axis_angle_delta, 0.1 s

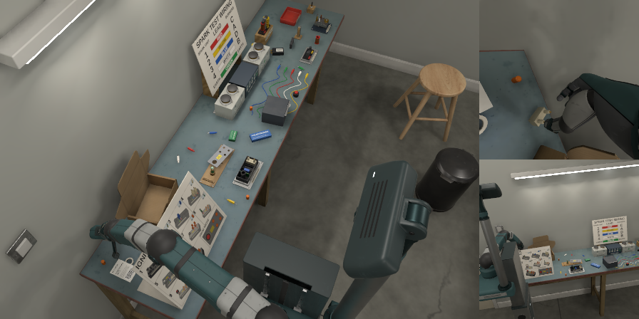R -97 -713 88, -36 -4 -93, 27 -96 -6, 30, tips 15 16 124, 16 78 125, 6 43 74. Base. Camera 329 49 1614, -52 -24 -82, -41 91 0

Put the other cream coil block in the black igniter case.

position: -0.2 0.0 -0.5; rotation: -0.84 -0.55 0.01 0.3; gripper: 3.0; thumb: 0.0 0.0 0.0; index: 0.0 0.0 0.0; middle: 0.0 0.0 0.0
base: 0.0 0.0 0.0
